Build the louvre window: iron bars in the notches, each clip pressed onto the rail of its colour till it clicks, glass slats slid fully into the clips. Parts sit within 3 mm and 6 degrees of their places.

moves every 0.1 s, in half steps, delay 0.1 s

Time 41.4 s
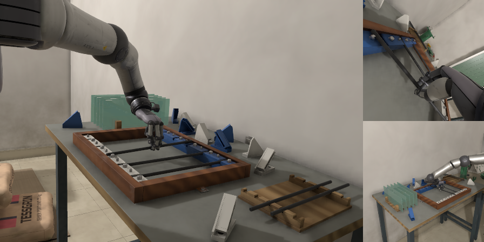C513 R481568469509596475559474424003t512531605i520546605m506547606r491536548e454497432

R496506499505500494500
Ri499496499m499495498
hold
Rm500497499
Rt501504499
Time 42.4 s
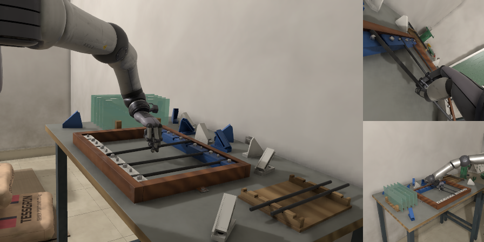C513 R480569469512597477558474423000t513534603i520545605m505545605r491536548e454497432

Rt500498500i500501500m500501500
Rt500497500i500503500m500503500
Rt500496500i500504499m500504500
Rt500493500i500508500m500508500r500499502
Rt500495501i500507500m500507500r500499504
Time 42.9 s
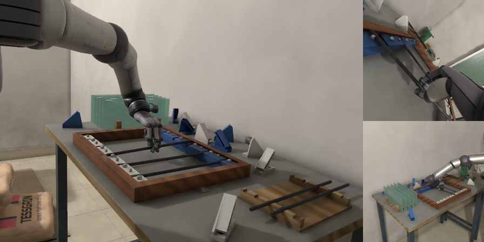C513 R481569469512597477558474423004t513531604i520547605m505547605r491536548e454497432

Rt500496501r500499505
Rr500499504
Rt500498500r500499503
R499490502t500499500
R496472505r500500502
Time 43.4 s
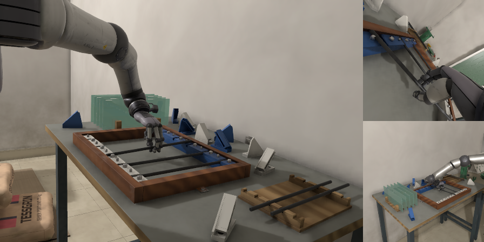C513 R480569469512597477558474423017t512525604i520554605m505554605r491534554e454497432

R494456508r500500501
R492452509
R492458509
R494468508
R496480505
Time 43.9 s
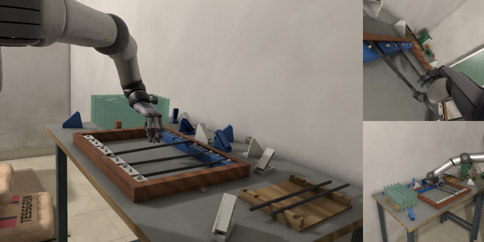C513 R480562471512597477558474423018t512524605i520554605m505554605r491534555e454492432

hold
R498496499
hold
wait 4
R498510493502498494500
R497522487505494491500
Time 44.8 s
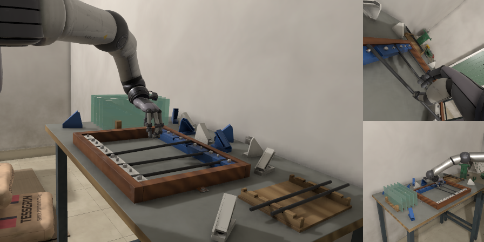C513 R479559471512597477558474423018t512524605i520554605m505554605r491534555e453490432

R498532486506494492500
R502536488
R502530491
R502522494
R501512496
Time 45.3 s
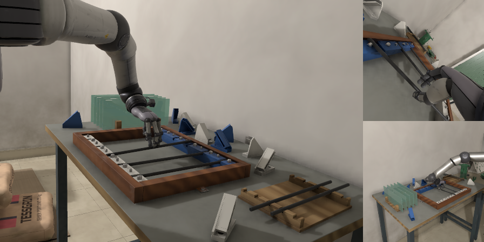C513 R480566469516597480560474424018t512524605i520554605m505554605r491534555e454491432

hold
R498500499
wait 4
Rt500505500i500494500m500495500
hold
Rt500505500i500494500m500495500
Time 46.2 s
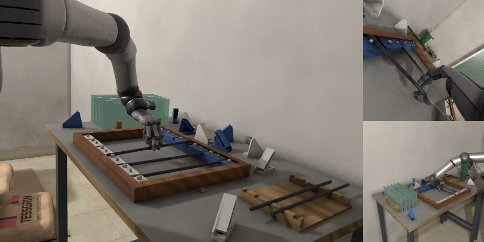C513 R480568469516597480560474424016t512525605i520553606m505554605r491534555e454492432

Rt500505500i500494500m500495500
Rt500505500i500494500m500495500
Rt500502500i500496500m500495500
Rt500504499i499497499m500499499
Rt501509497i499495498m500497498r500500498
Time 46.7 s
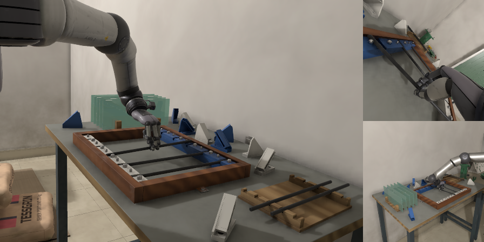C513 R480568469516597480560474424005t512530605i520546607m505547606r491534555e454492432

R498490499i499496498m500498498
R498476499t501510497i499494498m500495498r500500497e510482498
R498468499e513478497
Rr500500498
R498488499
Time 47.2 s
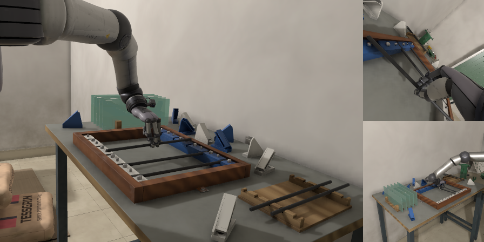C513 R480565469516597480560474424003t513530605i520546606m506547605r491534552e455489432

Rr500500498
hold
hold
R498498499500506500500m499496498r500501498
R498498499500510500500
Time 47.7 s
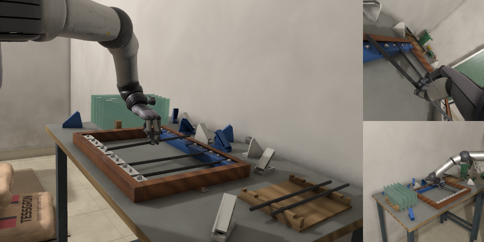C513 R480564469516597480559474424003t512530605i520545606m506547606r491534550e456489431

R498498499498512499500
R500496497498512499500
R500496497501510498500
R500496497501508498500
hold
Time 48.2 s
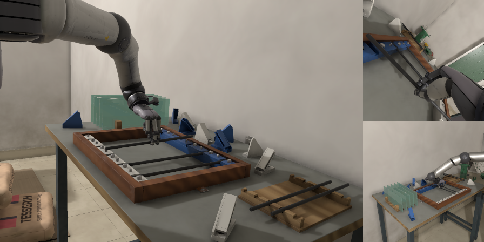C513 R480564469515596478553474419003t512530605i520545606m505547605r491535549e455492432

hold
R497498500
hold
hold
hold
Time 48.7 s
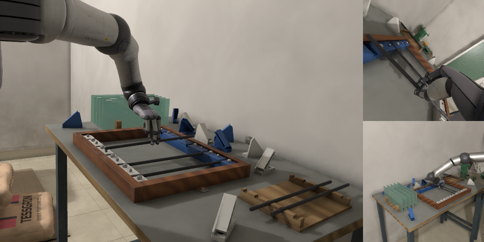C513 R480563469515596478551474418003t512530605i520545606m505547605r491535549e455492432

R498504496498502506500
R498510493495504509500
R499518494494504511500
R500520497495502509500
R503516500e494532501
R504508501e496524502
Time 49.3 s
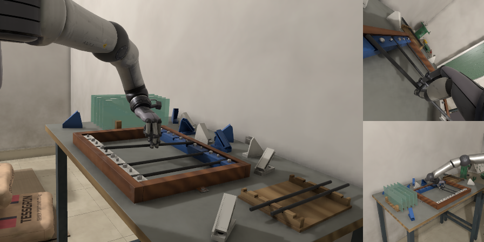C513 R480567468508596475551474418003t512530605i520545606m505547605r491535549e453498431

R505504504e496518499
R502504501501500496500
R500506500503500493500
R500506500505500494500t503510497r500501499
R500506500505500494500
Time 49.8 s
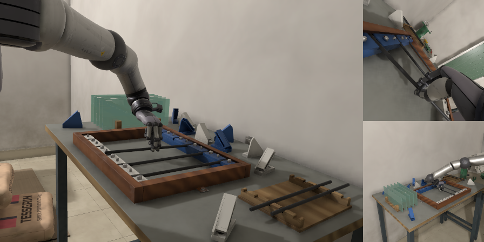C513 R481569468510596476551474418003t512530605i520545606m505547605r491535548e453500431

R498504499504500495500
R500502500
hold
hold
hold
